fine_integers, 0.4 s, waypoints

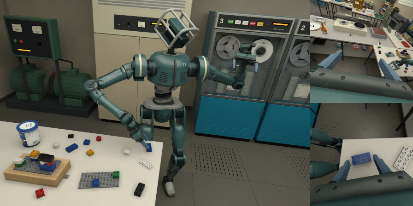R 349 -190 47, 5 59 -80, 100 -9 0, 69. L 330 356 513, 80 -42 -43, -45 -89 3, 110. Base. Camera 1333 -388 818, -87 20 -44, 19 98 7
34921,-19009,4747,-19430,-17824,-6415,6930,33023,35601,51314,23851,-5498,14911,11000,0,0,0

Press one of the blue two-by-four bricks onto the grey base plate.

34873,-17714,2279,-19426,-17834,-6415,8470,33028,35601,51312,23851,-5498,14911,11000,-1,-5,0
